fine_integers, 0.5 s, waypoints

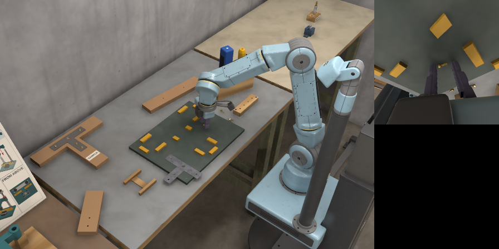R 408 199 20, 1 0 -100, 87 -50 1, 27. Base. Camera -307 1201 1107, 47 -58 -66, -77 -63 1
40780,19878,1997,27153,15723,158,2725,0,0,0

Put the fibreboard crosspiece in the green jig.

40740,19883,5275,27244,15766,91,2725,1,0,0
